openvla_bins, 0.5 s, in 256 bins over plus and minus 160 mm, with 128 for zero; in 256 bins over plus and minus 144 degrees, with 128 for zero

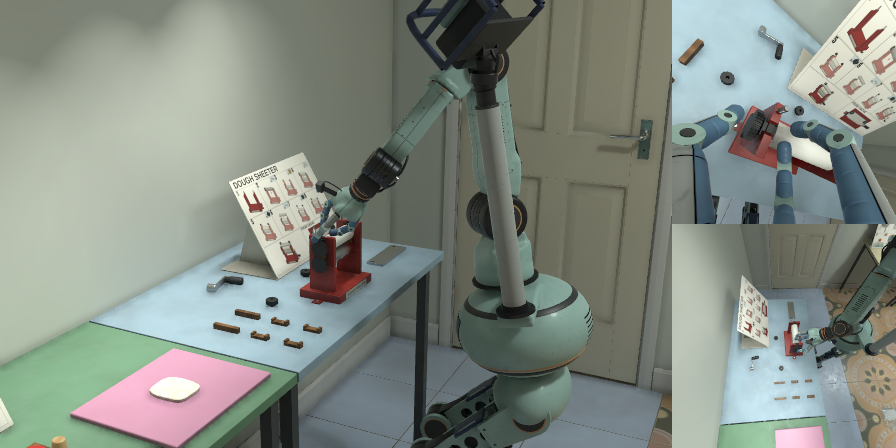R -22 12 2119, -52 58 63, 49 -41 77, 45, tips 0 -58 147, 15 9 146, -14 9 147. Base. Camera 835, -1 -95 -30

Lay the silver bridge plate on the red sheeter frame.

125 74 153 131 127 133 82 128 128 128 128 128 128 128 128 128 128 128 128
